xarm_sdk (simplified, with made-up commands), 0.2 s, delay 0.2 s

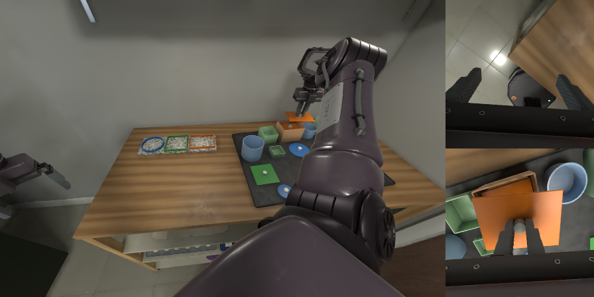R 341 -777 164, -1 0 -100, -69 -73 1, 16. L 587 181 184, 0 0 -100, 0 -100 0, 110. Base. Head -42 44. Camera 117 -58 554, 53 -48 -70, -67 -74 0
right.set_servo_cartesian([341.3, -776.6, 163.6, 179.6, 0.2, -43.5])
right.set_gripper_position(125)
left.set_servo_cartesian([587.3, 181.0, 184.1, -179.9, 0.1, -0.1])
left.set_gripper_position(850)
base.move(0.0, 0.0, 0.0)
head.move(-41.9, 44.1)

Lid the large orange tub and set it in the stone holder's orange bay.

right.set_servo_cartesian([362.5, -771.1, 154.1, 179.9, 0.0, -32.6])
right.set_gripper_position(0)
left.set_servo_cartesian([586.9, 180.9, 184.3, -180.0, 0.0, -0.1])
base.move(0.0, 0.1, 0.0)
head.move(-41.8, 44.1)
